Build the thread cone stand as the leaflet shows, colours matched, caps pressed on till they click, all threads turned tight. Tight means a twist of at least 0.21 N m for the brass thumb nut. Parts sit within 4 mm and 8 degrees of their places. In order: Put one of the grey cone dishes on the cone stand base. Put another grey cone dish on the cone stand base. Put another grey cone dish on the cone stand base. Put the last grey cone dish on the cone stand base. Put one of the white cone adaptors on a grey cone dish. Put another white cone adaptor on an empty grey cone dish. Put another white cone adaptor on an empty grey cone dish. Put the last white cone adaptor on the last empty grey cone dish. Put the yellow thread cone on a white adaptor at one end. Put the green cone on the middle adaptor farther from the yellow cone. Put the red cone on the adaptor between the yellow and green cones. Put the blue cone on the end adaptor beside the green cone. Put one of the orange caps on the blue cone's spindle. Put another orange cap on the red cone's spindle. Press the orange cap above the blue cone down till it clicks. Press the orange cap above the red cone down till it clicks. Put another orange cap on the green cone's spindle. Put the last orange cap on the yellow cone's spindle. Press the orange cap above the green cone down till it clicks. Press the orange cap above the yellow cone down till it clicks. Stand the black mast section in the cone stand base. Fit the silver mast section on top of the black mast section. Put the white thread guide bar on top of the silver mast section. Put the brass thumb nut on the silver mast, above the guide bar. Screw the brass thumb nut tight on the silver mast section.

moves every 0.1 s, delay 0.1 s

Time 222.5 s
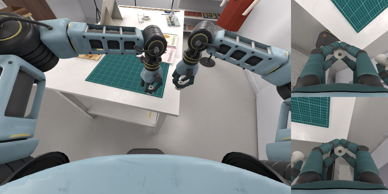C558 R546594330500600500600500491000t519494630i519508631m481510630r481493630e609548287 L509594322501600500588499548000t519507631i519493631m481491630r481510631e435531302 E500557

B500456544
B500451550
B501446554
B501442558
B501439561
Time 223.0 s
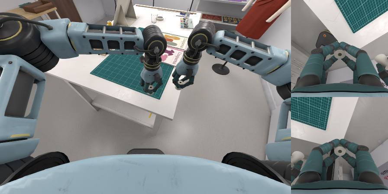C558 R545594330500600500600500491000t519494630i519508631m481510630r481493630e608548287 L508594322501600500588499548000t519507631i519493631m481491630r481510631e435531302 E500557

B501436564
B501434565
B501434566
B501435566
B501436565
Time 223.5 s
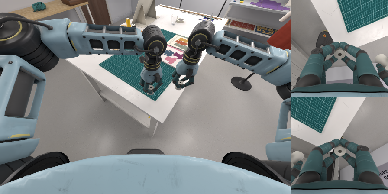C558 R545594330500600500600500491000t519494630i519508631m481510630r481493630e608548287 L508594322501600500588499548000t519507631i519493631m481491630r481510631e434531302 E500557

B501438562
B501441559
B501444556
B501448552
B500454546
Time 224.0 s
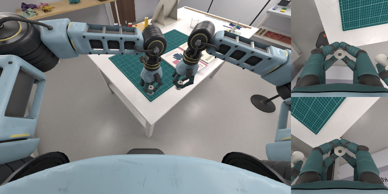C558 R545594330500600500600500491000t519494630i519508631m481510630r481493630e607548287 L508594322501600500588499548000t519507631i519493631m481491630r481510631e434531302 E500557

B500460540
B500466534
B500473527
B499481520
B499488513
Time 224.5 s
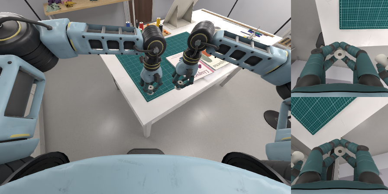C558 R545594330500600500600500491000t519494630i519508631m481510630r481493630e607548287 L508594322500600500588499548000t519507631i519493631m481491630r481510631e433531302 E500557

hold
B501497501
B502496500
B502492502
B503488503
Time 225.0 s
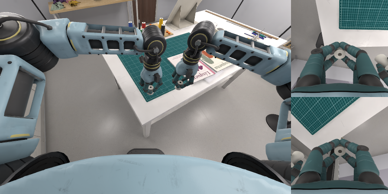C558 R545594330500600500600500491000t519494630i519508631m481510630r481493630e608548287 L508594322501600500588499548000t519507631i519493631m481491630r481510631e435531302 E500557

B504484504
B505481504
B506478505
B507475506
B508472507
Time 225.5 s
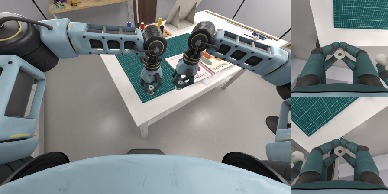C558 R545594330500600500600500491000t519494630i519508631m481510630r481493630e609548287 L508594322501600500588499548000t519507631i519493631m481491630r481510631e436531303 E500557

B509469507
B510466507
B511463508
B511460510
B512457510
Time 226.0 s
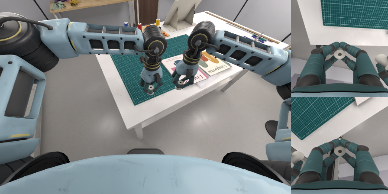C558 R545594330500600500600500491000t519494630i519508631m481510630r481493630e610548288 L508594322501600500588499548000t519507631i519493631m481491630r481510631e436531303 E500557

B513454511
B514452511
B515449512
B515447512
B516445513
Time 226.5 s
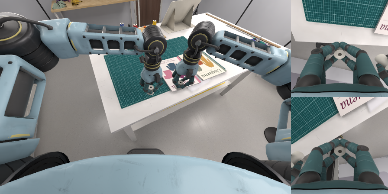C558 R545594330500600500600500491000t519494630i519508631m481510630r481493630e608548287 L508594322501600500588499548000t519507631i519493631m481491630r481510631e434531302 E500557

B517443513
B517441514
B517439514
B518437514
B519436515
